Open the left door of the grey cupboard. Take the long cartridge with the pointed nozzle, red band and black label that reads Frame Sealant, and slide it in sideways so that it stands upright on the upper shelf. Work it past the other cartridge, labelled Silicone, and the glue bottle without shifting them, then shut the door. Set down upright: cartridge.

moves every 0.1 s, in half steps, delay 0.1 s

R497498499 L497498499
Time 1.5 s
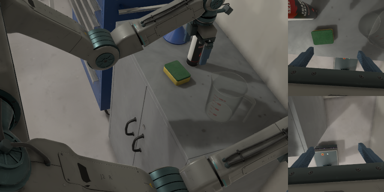C548 R609695366500600500537500407110e531674335 L565695478500600500537500407110e487674447

L492504502501500495500
L482516509504500488500
R497496499 L464534514510500478500
L446552518512500469500
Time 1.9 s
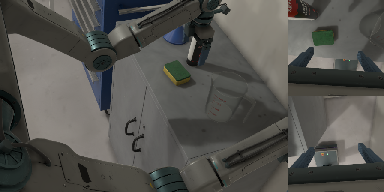C548 R610695366500600500537500407110e531674335 L564697479504600502537500407110e485676447

L426564516513498464500
L412568513515498463500
L404568506513498464500
L401566501513498467500
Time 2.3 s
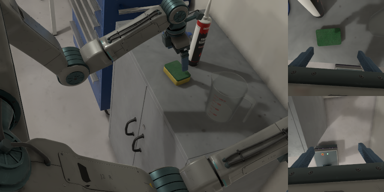C548 R609695366500600500537500407110e531674335 L549710481528595511538500407110e458697445

L398564498513496471500
L396564494511496472500
L398564493511496475500
L398566493511498475500
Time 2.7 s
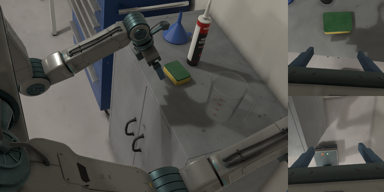C548 R609695366500600500537500407110e531673335 L533720481542589518540500408110e435705443

L402570496511496475500
L406578498511496475500
L411580500511494475500
L418582500512494477500
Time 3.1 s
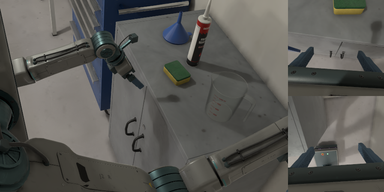C548 R609694366500600500537500407110e531673335 L514735480556579526542500409110e399708439

L432572499509494480500
L447556501507496484500
L468534501506498490500
L484516500
